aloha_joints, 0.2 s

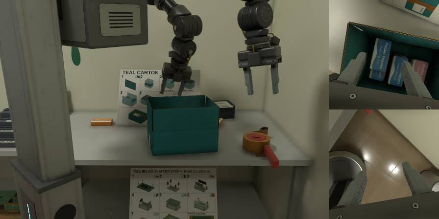R joints 106 47 -125 130 -76 -10 -18, 398 -371 317, 3 -19 -98, 14 -97 19, 63. L joints 93 -15 -128 88 -75 5 63, 449 56 229, 6 38 -92, 79 -59 -19, 63. Torso joints 932. Base. Camera -384 -771 517, 66 69 -30, 72 -69 -1
[1.615, -0.270, -2.228, 1.534, -1.300, 0.094, 1.106, 0.57, 1.854, 0.828, -2.184, 2.275, -1.324, -0.172, -0.320, 0.57, 0.932, 0.000, 0.000, 0.000]

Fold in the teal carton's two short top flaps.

[1.631, -0.077, -2.150, 1.685, -1.172, 0.081, 0.987, 0.21, 1.816, 0.707, -2.142, 2.207, -1.303, -0.135, -0.336, 0.94, 0.932, 0.000, 0.000, 0.000]
